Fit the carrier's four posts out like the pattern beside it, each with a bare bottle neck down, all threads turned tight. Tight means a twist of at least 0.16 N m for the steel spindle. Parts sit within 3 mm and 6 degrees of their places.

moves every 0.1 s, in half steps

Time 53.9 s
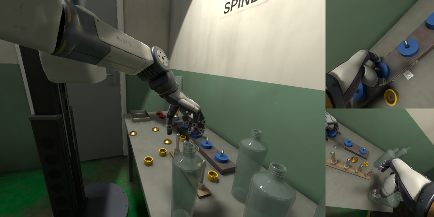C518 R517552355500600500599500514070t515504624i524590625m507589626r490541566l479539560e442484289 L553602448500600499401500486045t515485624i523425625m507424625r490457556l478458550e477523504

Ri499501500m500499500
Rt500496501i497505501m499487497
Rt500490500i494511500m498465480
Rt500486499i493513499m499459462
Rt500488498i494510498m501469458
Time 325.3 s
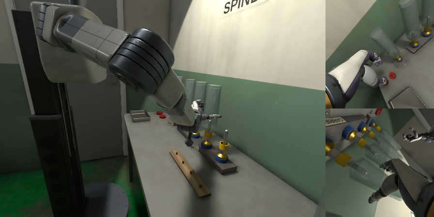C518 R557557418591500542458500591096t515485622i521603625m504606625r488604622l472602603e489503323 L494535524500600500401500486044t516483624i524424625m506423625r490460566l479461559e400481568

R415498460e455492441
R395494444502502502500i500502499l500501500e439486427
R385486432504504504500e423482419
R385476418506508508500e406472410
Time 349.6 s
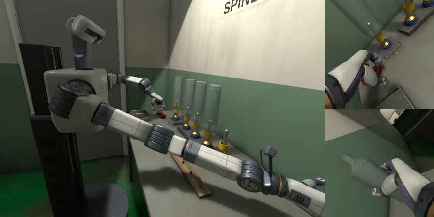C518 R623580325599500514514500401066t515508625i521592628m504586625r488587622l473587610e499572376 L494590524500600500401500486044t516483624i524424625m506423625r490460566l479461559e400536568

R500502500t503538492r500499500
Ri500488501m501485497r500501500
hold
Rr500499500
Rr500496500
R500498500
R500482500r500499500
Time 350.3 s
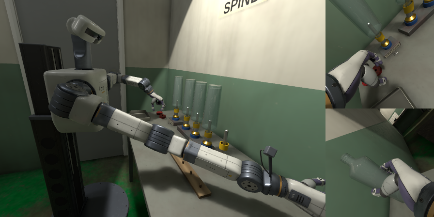C518 R623580325599500514514500401066t515507625i521592628m505585625r488586622l473585610e499572376 L494590524500600500401500486044t516483624i524424625m506423625r490460566l479461559e400536568

R500462500r500501500
R500434498
R498410500r500498500
R496390502498500498500r500496500
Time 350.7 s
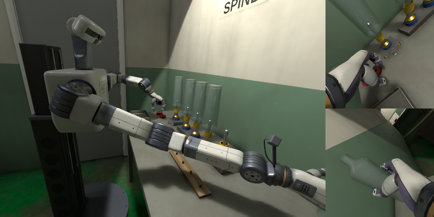C518 R623569325599500514514500401066t514507625i521592628m504585625r487587622l473586610e499571379 L494590524500600500401500486044t516483624i524424625m506423625r490460566l479461559e400536568

R496374502496500498500
R494360502492500498500t505539493r500498500e508480504
R492356504488500498500r501500500l499502499
R486350506482500496500
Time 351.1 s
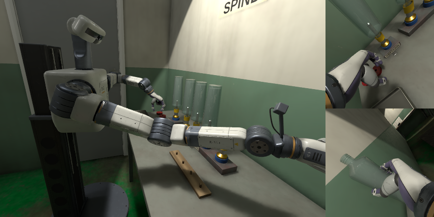C518 R622544325599500514514494401067t514507625i521592628m504585625r488587622l473586610e500567381 L494590524500600500401500486044t516483624i524424625m506423625r490460566l479461559e400536568

R482352510476498494500
R476360512466496491500i499489501r500497500l499503499
R470372513458496491500
R466398513450496489500
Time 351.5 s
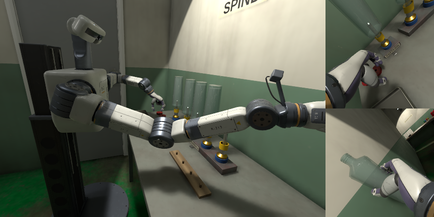C518 R617519328599499516515472405067t515507625i520592628m504585625r488586622l473585610e501565377 L494590524500600500401500486044t516483624i524424625m506423625r490460566l479461559e400536568

R464428517448496489500t505539492i500489501m500485498r499500500
R468460515452496489500
R472478515458496491500
R472488515460496491500
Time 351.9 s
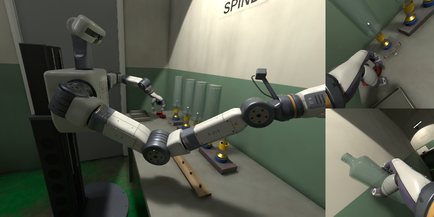C518 R612511331598498519514444418066t516507625i519592628m503585625r487586622l473585610e498573365 L494590524500600500401500486044t516483624i524424625m506423625r490460566l479461559e400536567

R470492517456496489500
R466494523448496487500
R461498529440496485500t502539492m501486497r501500500
R455500537432494483500
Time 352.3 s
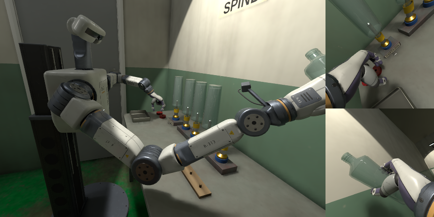C518 R605511335598497522510419443066t517507625i519591628m503584625r487586622l473585610e491580350 L494590524500600500401500486044t516483624i524424625m506423625r490460566l479461559e400536567

R453504545426494481500
R453506551422494481500
R453510555422496479500t500540492i501490501m501487498
R455512557422496477500
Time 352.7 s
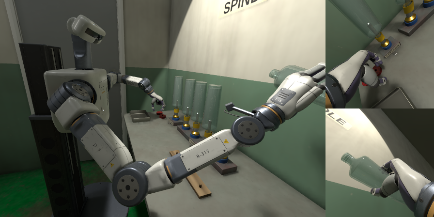C518 R597513345596496527499401488066t517506625i520591628m503584625r488586622l473585610e482581333 L494590524500600500401500486044t516483624i524424625m506423625r490460566l479461559e400536567

R455516561422496477500e471488445
R457516563422494477500
R457518567424494477500
R459518567424496475500
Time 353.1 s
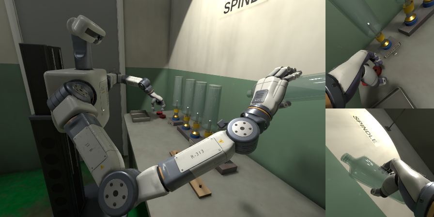C518 R589517358595496532484408536066t517506625i520591628m504584625r488586622l473585610e477579323 L494590524500600500401500486044t516483624i524424625m506423625r490460566l479461559e400536567

R459520569424496475500
R461520571424496475500t499540492
R461522575424496475500
R463524575426496477500
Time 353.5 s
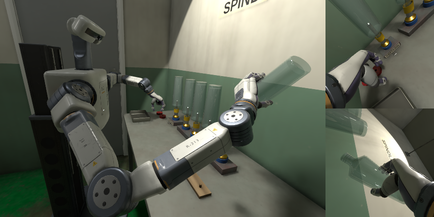C518 R581522372593497536469440574066t517507625i521591628m504584625r488586622l473585610e475572316 L494590524500600500401500486044t516483624i524424625m506423625r490460566l479461559e400536568

R463526575428494477500
R465524571432494477500
R467524569438494477500t498539492
R471520561446496481500
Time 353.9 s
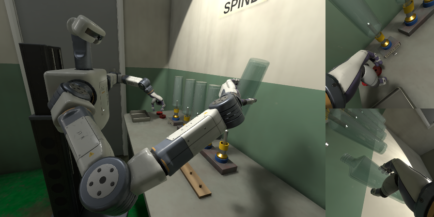C518 R576527384592499539462476589066t516507625i521591628m504585625r488586622l473586610e475563311 L494590524500600500401500486044t516483624i524424625m506423625r490460566l479461559e400536568

R475520554452496483500
R483522538466498489500
R490524524478498494500
R494516510r500498500
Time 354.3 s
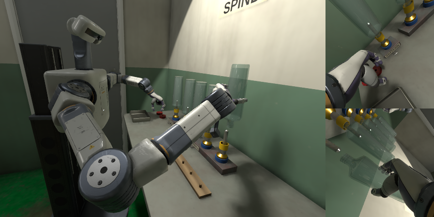C518 R572533392591501541459502591066t515507625i521591628m504585626r488587622l473586610e476558309 L494590524500600500401500486044t516483624i524424625m506423625r490460566l479461559e400536567

R496506504496500498500
R498498500
hold
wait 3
R498496502
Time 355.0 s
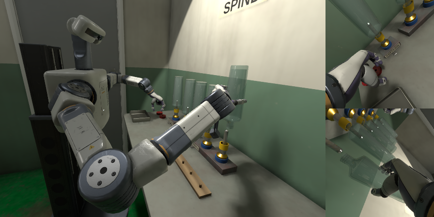C518 R572533392591501541459503591066t515507625i521591628m504585626r488586622l473586610e475558309 L494590524500600500401500486044t516483624i524424625m506423625r490460566l479461559e400536568

hold
hold
R498496500
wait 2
R494500500502500502500
R488504500504500504500
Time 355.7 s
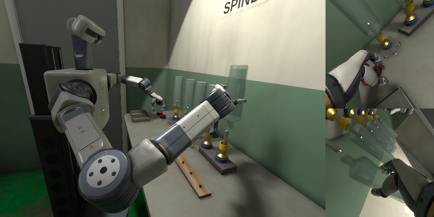C518 R572533393591501541459503591066t515507625i521591628m504585626r488586622l473587610e475558309 L494590524500600500401500486044t516483624i524424625m506423625r490460566l479461559e400536568

R488508500
R494508500502500502500
R498512500
R500518500
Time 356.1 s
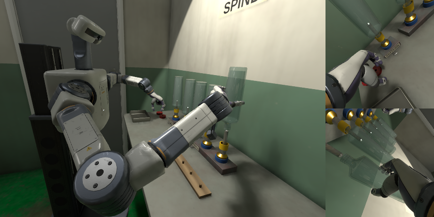C518 R570535393591502541459501591066t515507625i521591628m504585626r488586622l473587610e474559308 L494590524500600500401500486044t516483624i524424625m506423625r490460566l479461559e400536568

R498528500
R500538500
R498546500m501486497r500499500
R500548500
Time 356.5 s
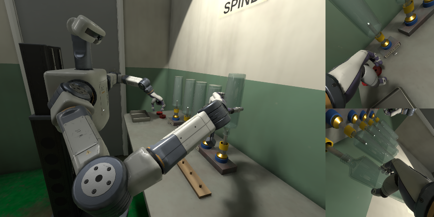C518 R570541393591502541459501591066t515507625i521591628m504585626r488586622l473587610e472563308 L494590524500600500401500486044t516483624i524424625m506423625r490460566l479461559e400536568

R498546500
R498546500
R498546500
R500544500
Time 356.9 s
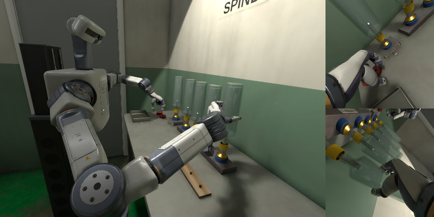C518 R570551393591502541459501591066t515507625i521591628m505585625r488586622l473587610e470568309 L494590524500600500401500486044t516483624i524424625m506423625r490460566l479461559e400536568

R500534500
R498520500
hold
hold
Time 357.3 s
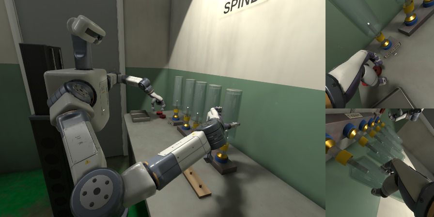C518 R570556392591502541459501591066t515507625i521591628m505585625r488586622l473587610e469570310 L494590524500600500401500486044t516483624i524424625m506423625r490460566l479461559e400536568

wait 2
Rt499520498i499496500m500493499l500501500
Rt499500500i500501500m500499500r500499500l500501500
R496498500t500498500i500502500m500502500r500502500l500502499
Rt500496500m500504500r500505500l500503499
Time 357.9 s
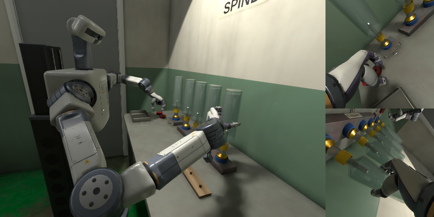C518 R570556393591502541459501591070t516504624i521592628m505586625r488586622l473588610e469570309 L494590524500600500401500486044t516483624i524424625m506423625r490460566l479461559e400536568

R496500498t500487499i500505499m500514500r500513500l500508497
R494502496t500480497i500510497m500521499r500519500l499513495
R482502492t500485498i500511497m499516500l500511495
R464500485t500493499l500508496
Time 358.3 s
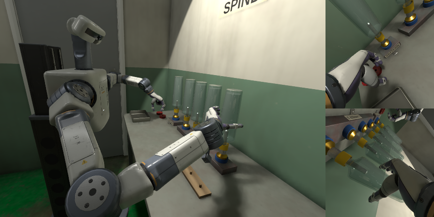C518 R568556392591502541459501591096t515486622i521600626m505606625r488606622l473598606e468570308 L494590524500600500401500486044t516483624i524424625m506423625r490460566l479461559e400536568

R442498475t500501500i500507498l499507496
R425498465
R415498460e421482451
R415498462i500502499
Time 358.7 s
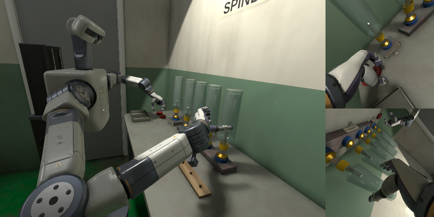C518 R554556385591502541459501591096t515488623i521605625m504607626r488607622l473601604e456567300 L494590524500600500401500487044t516483624i524424625m506423625r490460566l479461559e400536567

R431498471
R446494477
R460486483
R466478485
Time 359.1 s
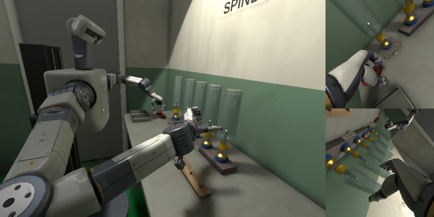C518 R544554381591502541459501591096t515488623i521602625m504607626r488607622l473601604e445562294 L494590524500600500401500486044t516483624i524424625m506423625r490460566l479461559e400536567

R470478487
R474486490
R484508494
R494526496
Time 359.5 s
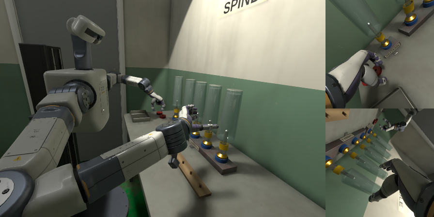C518 R540552379591502541459501591096t515488623i521602625m504607626r488607622l472602604e440558291 L494590524500600500401500486044t516483624i524424625m506423625r490460566l479461559e400536567

R500526498
hold
hold
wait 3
R500502500
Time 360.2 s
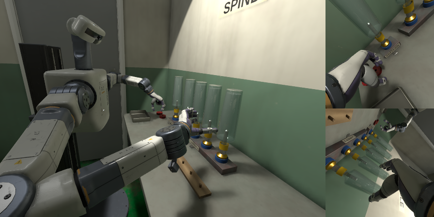C518 R540555379591502541459501591096t515488623i521602625m504607626r488607622l472602604e439561292 L494590524500600500401500486044t516483624i524424625m506423625r490460566l479461559e400536568

R502502500
hold
hold
R500500500
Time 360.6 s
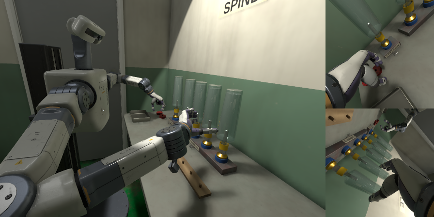C518 R540556379591502541459501591096t515488623i521602625m504607626r488607622l472602604e440561292 L494590524500600500401500486044t516483624i524424625m506423625r490460566l479461559e400536568

hold
hold
hold
hold
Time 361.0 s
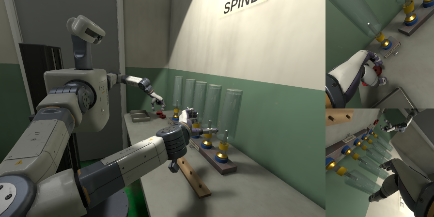C518 R540556379591502541459501591096t515488623i521602625m504607626r488607622l472602603e440561292 L494590524500600500401500486044t516483624i524424625m506423625r490460566l479461559e400536568

hold
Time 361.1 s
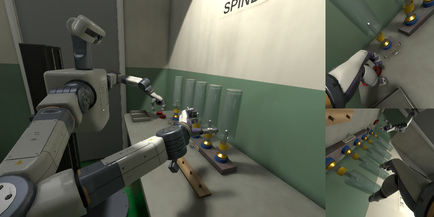C518 R540556379591502541459501591096t515488623i521602625m504607626r488607622l472602603e440561292 L494590524500600500401500486044t516483624i524424625m506423625r490460566l479461559e400536568

hold
hold
hold
hold
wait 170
done
